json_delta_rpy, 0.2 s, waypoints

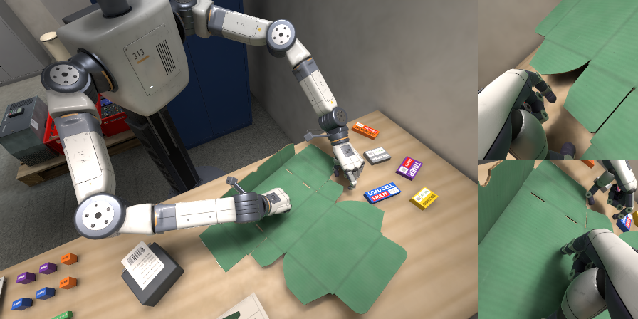R 579 -90 17, -1 7 -100, 39 92 6, 67, tips 15 -10 122, 16 102 125, 6 43 75, -10 40 67, -21 39 60. L 745 116 17, 23 -21 -95, -72 62 -31, 39, tips 15 -10 115, 15 -84 117, 6 -44 74, -10 -40 66, -22 -39 60. Base. Camera 716 -387 726, -39 46 -79, 84 53 -11

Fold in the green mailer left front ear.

{"right": {"position": {"x": -0.9, "y": -0.3, "z": -6.1}, "rotation": {"roll": 0.8, "pitch": -0.1, "yaw": 0.1}, "grip": 0.68, "thumb": {"thumb_x": 0.9, "thumb_y": 1.9, "thumb_z": 0.4}, "index": {"index_x": 0.1, "index_y": 2.5, "index_z": -0.8}, "middle": {"middle_x": 0.0, "middle_y": 0.5, "middle_z": 0.0}, "ring": {"ring_x": -0.1, "ring_y": 0.0, "ring_z": 0.2}, "little": {"little_x": 0.1, "little_y": 0.1, "little_z": -0.2}}, "left": {"position": {"x": 0.0, "y": 4.0, "z": -6.3}, "rotation": {"roll": 2.3, "pitch": 2.2, "yaw": 3.5}, "grip": 0.41, "thumb": {"thumb_x": -0.3, "thumb_y": 0.6, "thumb_z": 0.3}, "middle": {"middle_x": 0.0, "middle_y": -0.2, "middle_z": 0.6}, "ring": {"ring_x": -0.3, "ring_y": -0.1, "ring_z": 0.0}, "little": {"little_x": 0.2, "little_y": -0.1, "little_z": 0.0}}}
